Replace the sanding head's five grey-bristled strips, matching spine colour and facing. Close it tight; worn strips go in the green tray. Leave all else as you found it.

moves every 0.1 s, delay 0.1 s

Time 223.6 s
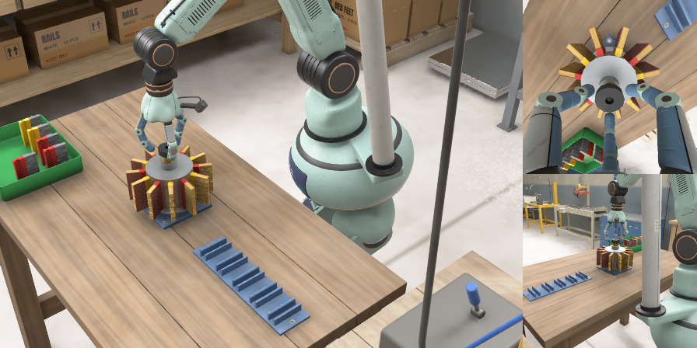C537 R440736597500600500462500408053t500466646i530517646m469517647e502631639

R500500500500441500500
R500500500500444500500
R500499500499457500500
R500500500499470500500
R500500500500485500500
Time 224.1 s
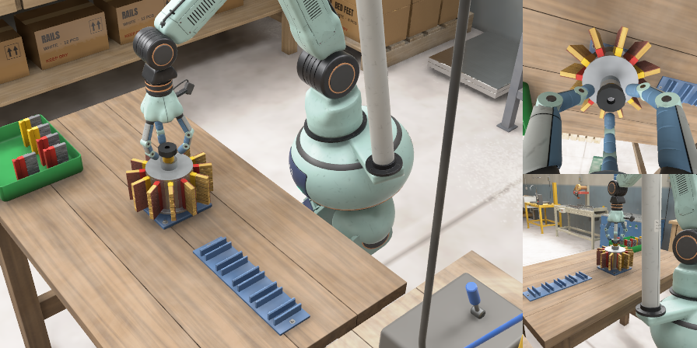C537 R440735597500600499547499412053t500466646i530517646m469517647e502631639

hold
hold
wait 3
R500501500
hold
hold
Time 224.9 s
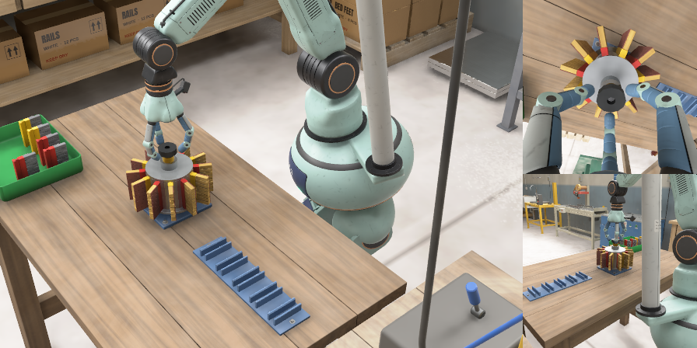C537 R440736597500600500550500414053t500466646i530517646m469517647e502631639

hold
R500500500500501500500t500512500i490494500m511494500
hold
R500500500500502500500t500512500i490494500m511494500
Rt500502499i498499499
R500501500500502500500t500513494i483490492m515491492
